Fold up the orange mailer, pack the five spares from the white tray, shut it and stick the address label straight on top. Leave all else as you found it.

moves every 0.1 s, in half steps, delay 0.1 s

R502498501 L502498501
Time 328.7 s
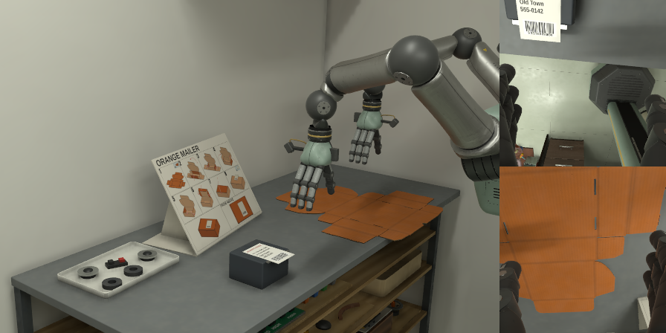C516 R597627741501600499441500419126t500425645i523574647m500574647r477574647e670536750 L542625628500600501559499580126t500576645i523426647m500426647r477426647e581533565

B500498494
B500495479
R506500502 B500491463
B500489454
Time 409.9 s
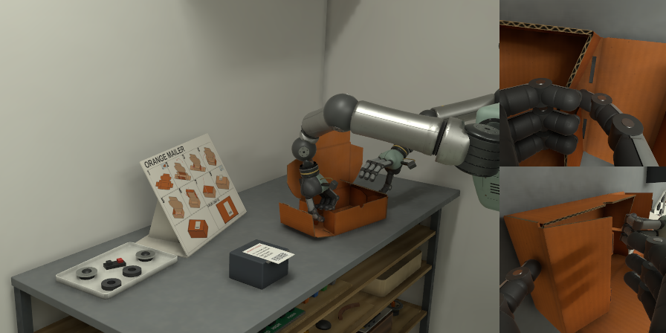C516 R605656747440563452451423460086t500448645i523552647m500552647r477552646e721586780 L558671716529596502427523436000t500500645i523489608m500489608r477489608e558575646

R500508500t500505500i500498500m500498500r500498500
R500508500503500497500t500505500i500497500m500498500r500498500
R501508498506500496500t500505500m500498500r500498500
R499506497506500494500t500505500i500498500m500498500r500497500
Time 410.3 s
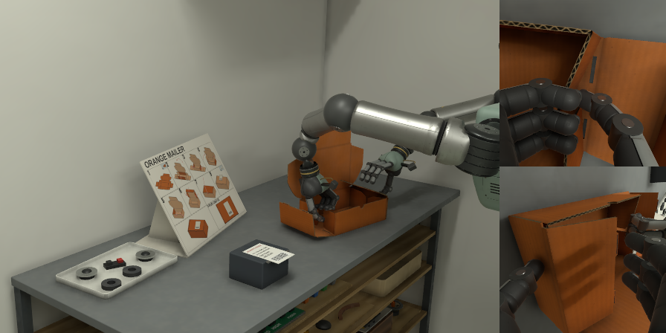C516 R605658747441565452450424459081t500451645i523550647m500550647r477549646e721586780 L558671716529596502427523436000t500500645i523489608m500489608r477489608e558575646

R498508499507500492500i500498500m500497500
R498506499507500490500t500504500i500498500r500498500
R499506497507500490500i500497500m500498500r500498500
R499506497507500492500t500504500m500498500r500497500
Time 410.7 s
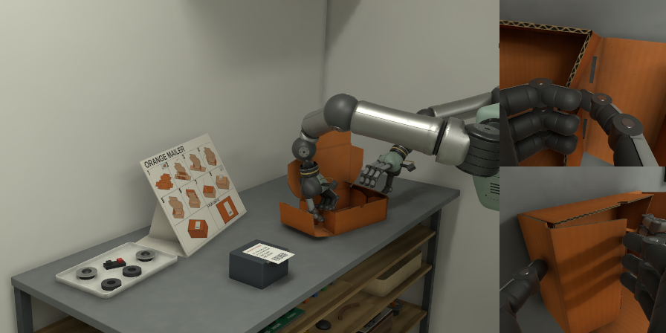C516 R605659747445571456445429455075t500454645i523547647m500547646r477547646e718584780 L558671716529596502427523436000t500500645i523489608m500489608r477489608e559575646

R499504497504500495500i500497500m500497500
Rt500505500i500496500m500496500r500496500
Rt500505500i500495500m500496500r500496500 Lr500501503
Rt500505500m500496500r500496500 Li500501502
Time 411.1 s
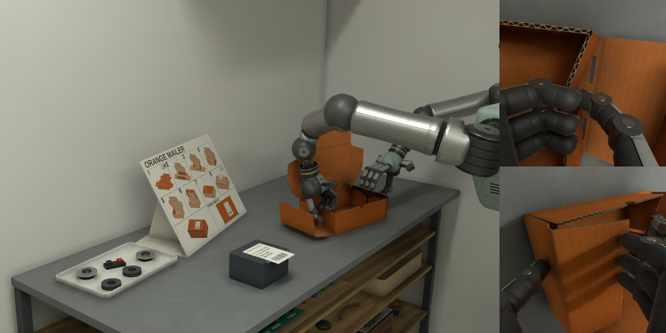C516 R605660747448574458442433453070t500457645i523545646m500544646r477544646e716583780 L558671716529596502427523436000t500500645i523489608m500489608r477489608e559575646

Rt500505500i500496500m500496500r500496500
Rt500506500i500496500m500496500 Lr500500503
Ri500496500r500497500
Rt500506499i500496500m500497500r500497500 Lr500499503
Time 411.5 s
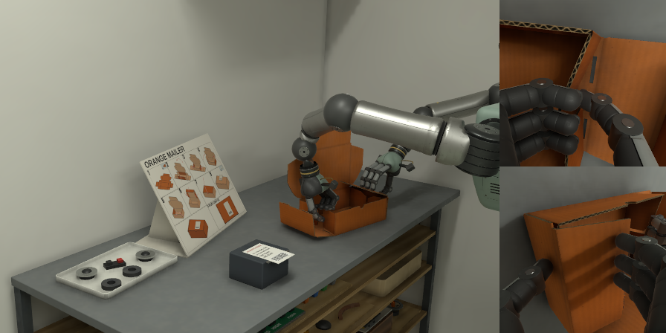C516 R605660747448574458442433453062t500460645i523540646m500540646r477540646e716583780 L558671716529596502427523436000t500500645i523489608m500489608r477490608e558575646

Rt500506499m500497500r500496500 Li500500503
R498498499t500506499i500497500m500497500
Ri500497500m500497500r500497500
Rt500505500i500497500m500497500r500497500 Li500499503
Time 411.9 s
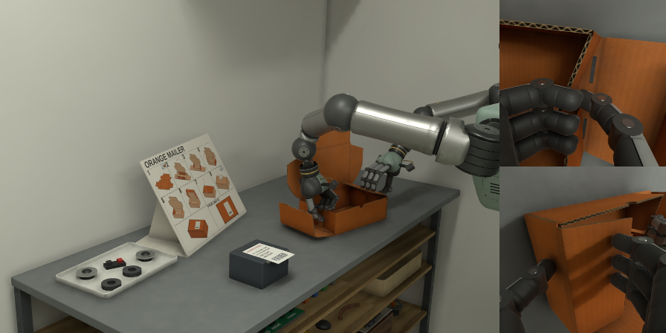C516 R605660747448574458442433453055t500464644i523537647m500537647r477536646e716583780 L558671716529596502427523436000t500500645i523490608m500489608r477489608e558575646

R497502497506500494500t500505500i500497500m500497500r500497500 L500516494
R496508494514500482500t500505500i500497500m500497500r500497500 L499516491494500498500
R494510494521500473500t500505500i500497500m500497500r500497500 L497516489
R492512493524500470500t500505500i500496500m500497500r500497500 L497516489495500496500
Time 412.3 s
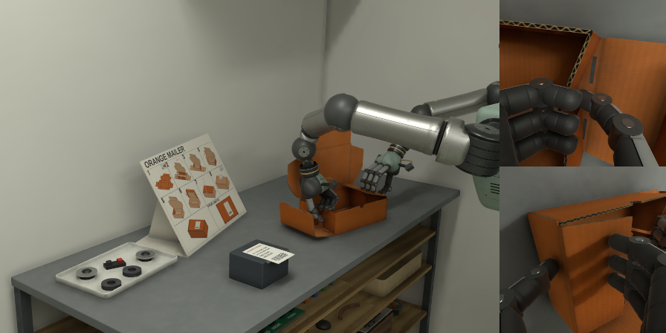C516 R605661747452579461439439450049t500467645i523534647m500534647r477533647e712580780 L558671716529596501427523435000t500500645i523489608m500489608r477489608e559575647

R494514492524500470500t500505500m500497500r500497500 L495516488495500496500
R496516494524500472500t500505499i500496499m500497499r500497499e415460470 L497518489494500498500
R497518495523500474500t500505499m500497499r500497499 L497518489494500498500r500499503
R497516497521502475500i500497500m500497500r500497500 L497516489494500498500
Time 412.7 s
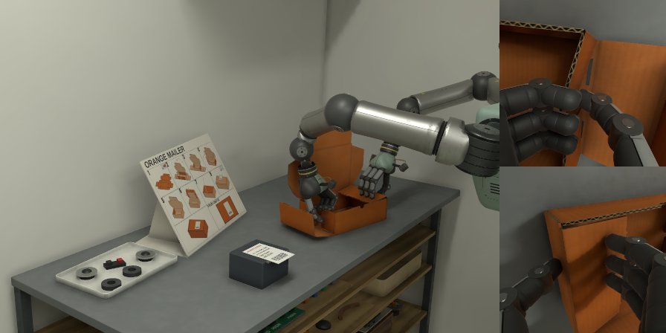C516 R605664747471593477428463441042t500471644i523531646m500530646r477530646e695572775 L558671715531595499427523435000t500500645i523489608m500489608r477489608e559575648

R499518497517502478500t500504500 L499516491494500498500
R501518498514500482500i500498500m500498500r500498500 L501516492
R503516499511500485500t500504500i500498500m500498500r500498500 Lt500499500
R504512501507500490500i500497500m500498500r500497500
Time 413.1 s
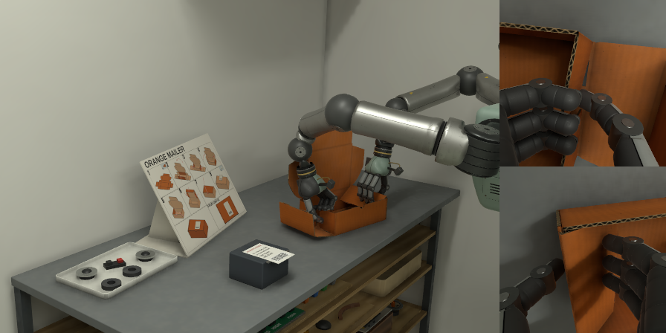C516 R605668747486598489423483438037t500473644i523528646m500528646r477527646e682568769 L557671714532595498428523435000t500501645i523489608m500489608r477489608e560575649

R506510502506500494500t500503500m500497500
R506510502506500496500t500503500i500497500r500497500
R505510504503500497500t500503500m500498500
R505508504t500503500i500497500m500498500r500498500
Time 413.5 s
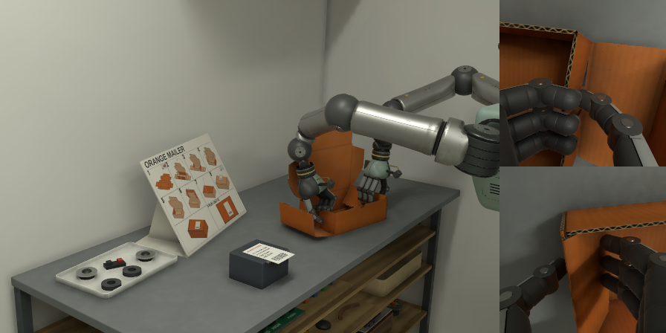C516 R606670748492599494423490437031t500477644i523525646m500525646r477525646e678568767 L557671714532595498428523435000t500500645i523489608m500489608r477489608e560575649

R505506504t500503499m500497500r500497500 Li500501503
R504504501502500501500i500497500
R504504501503500503500t500502500m500497500r500497500
R504504501504500506500
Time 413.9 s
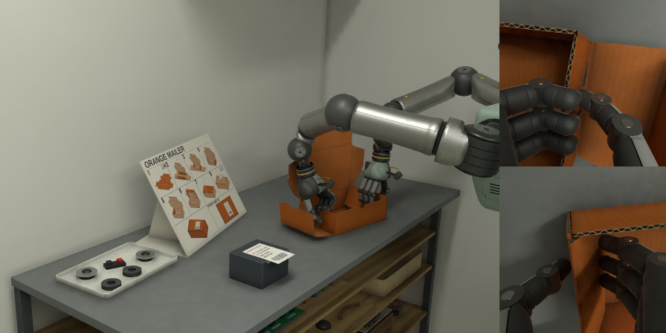C516 R606671748492600495423491437027t500480643i523524646m500524646r477523646e678568767 L557671714532595497428523435000t500500645i523489608m500489608r477489608e560575649

R506504502506500508500t500501500 Lr500500504
R506504502505500510500 Lt500499499
R507506504503500511500t500501500i500497500
R507508504502500513500t500502499m500497499r500497499 Lr500499504
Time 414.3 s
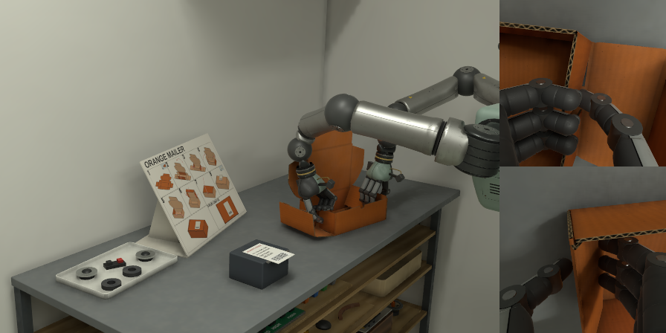C516 R607672748486599498424488437025t500481644i523524646m500523646r477523646e681568769 L557671714532595497428523435000t500500645i523489608m500489608r477489608e560575649

R507510504500498515500t500503499i500496499
R507514504500498515500t500503499i500495499m500496499r500496499
R509516505499498516500t500503499
R509516505498498518500t500504499i500494499m500496499r500496499
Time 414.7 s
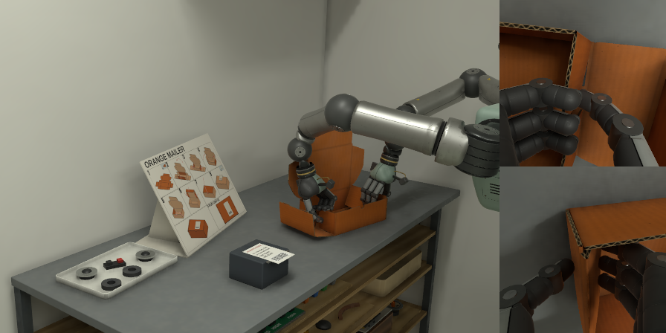C516 R607673748475597498426479436022t500483643i523524646m500523646r477522646e688571773 L557671714532595498428523435000t500500645i523489608m500489608r477489608e560575649

R507514504498498514500m500495499
Rt500504499i500493499r500496499
R506510502m500494499r500495499
Rt500504499i500492498m500493499
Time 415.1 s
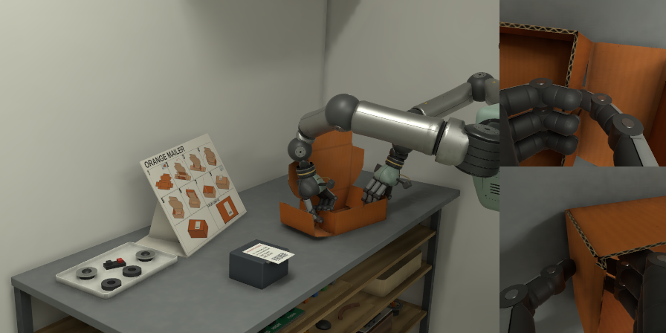C516 R607674749465594495429470436020t500485642i523524646m500523646r477521646e695574776 L557671714532595497428523435000t500500645i523489608m500489608r477489608e560575649

Rt500505498i500491498r500494499 Lr500498505
Rt500508497i500489497m500491498r500492498
Rt500508497m500491498r500492498 Li500500502
Rt500509497i500489498m500491498r500492498
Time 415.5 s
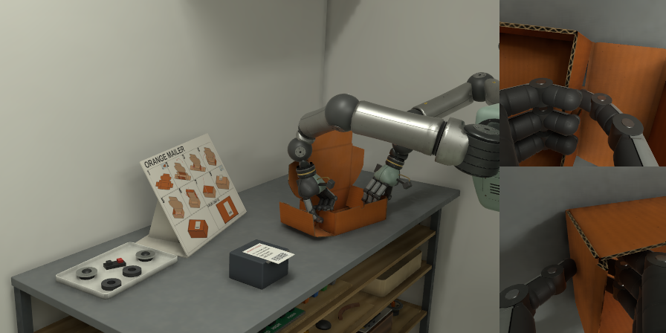C516 R607674749465594496429471436018t500486642i523522646m500521646r477520646e695574776 L557671714532595497428523435000t500500645i523489608m500489608r477489608e560575649

Rm500491498r500492498
Rt500509497r500492498
Rt500511496i500489497m500490497r500490497
Rt500512495i500488496m500489497 Lr500499504
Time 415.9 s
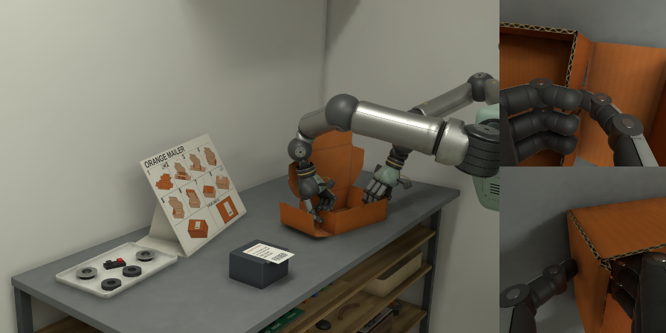C516 R608674749465594496429471436014t500487642i523520646m500519646r477518646e695574776 L557671714532595498428523435000t500500645i523489608m500489608r477488608e560575649

Rt500512495r500490497 Lt500498500
L502512494
Rt500513495i500488497m500489497r500489497 L502494494
Rt500514494i500487496m500488496r500489496 L505468497r500500504
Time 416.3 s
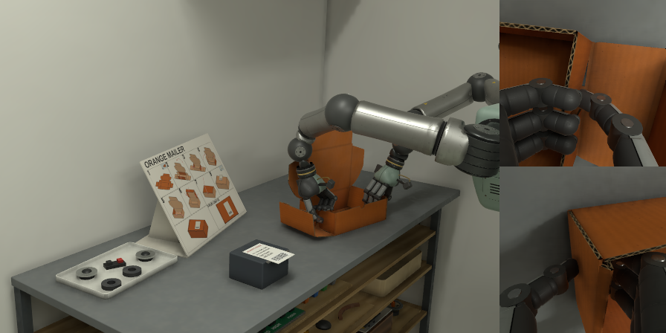C516 R608674749465594496429471436012t500488642i523519646m500518646r477517646e695574776 L557671714532595498428523435000t500500645i523489609m500489608r477488608e560575649

L510436507500500500500t500500499i500500499r500500501
Rt500515493i500488496m500488496r500488496 L517418520504500501500t500501500r500501497
L536442545508500501500i500500498
L553476572515500500500r500501497e515496526
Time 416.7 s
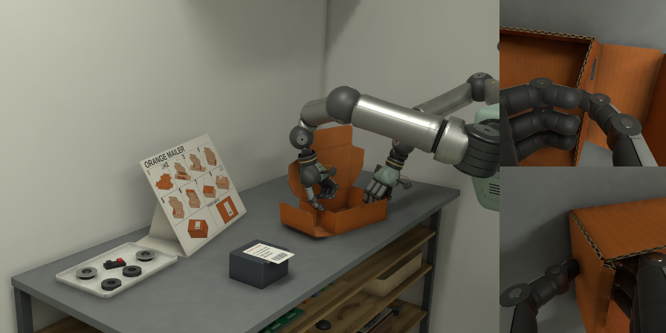C516 R608674749466594496429471436009t500489641i523517646m500516645r477516645e695574776 L558659716531595498428523435000t500499645i523489609m500489608r477488611e561569648

L558494582516498501500e515506530
L559494584516498503500
L559496584518498504500
L559496584518500502500
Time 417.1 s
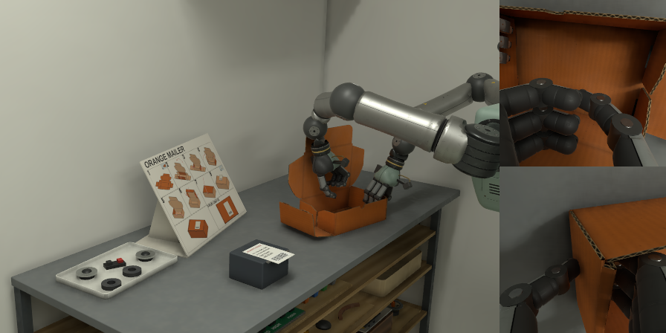C516 R608675749466594496429471436008t500490641i523516646m500515645r477515646e695574776 L570656733530595508428529437000t500499645i523489608m500489608r477489608e564569654

L558494582518500502500
L556498581516498503500
L553516570507498511500
L551532556498500518500
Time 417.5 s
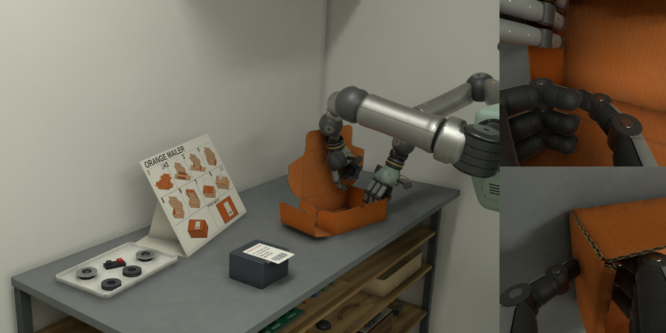C516 R608675749466594496429471436008t500490641i523516646m500515645r477515646e695574776 L583655752529594520428535441000t500499645i523489608m500489608r477489608e569572662

L537540535494500517500
L520538517494500511500
L505522504
hold
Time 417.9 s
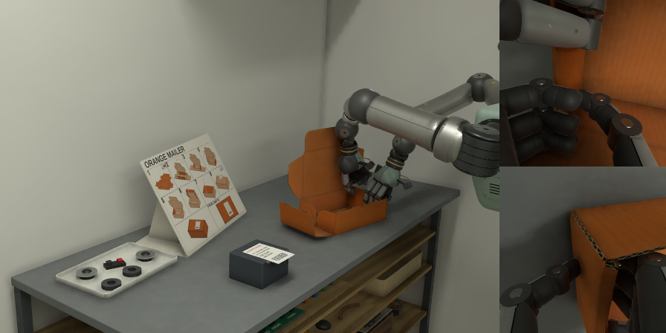C516 R608675749466594496429471436007t500490641i523515646m500515645r477515646e695574776 L591663761518597517424525439000t500499645i523489608m500489608r477489608e580576674

L501500496500500500500
hold
Rt500512495i500490496m500490496r500490496
Rt500509497i500492497m500492497r500491497 L497500495
